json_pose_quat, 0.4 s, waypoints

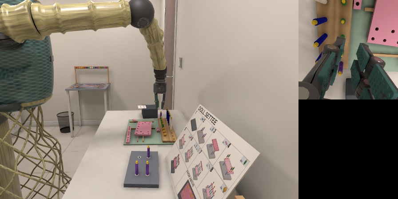R 790 120 144, 0 -1 -100, -90 44 0, 22. Base. Camera 412 -1042 493, 25 94 -25, 97 -25 0
{"arm": {"position": [0.790, 0.120, 0.144], "rotation": [0.003, 0.530, -0.848, 0.002], "gripper": 0.022}, "base": [0.000, 0.000, 0.000]}

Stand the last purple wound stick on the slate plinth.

{"arm": {"position": [0.821, 0.187, 0.139], "rotation": [-0.001, 0.521, -0.854, 0.002]}}
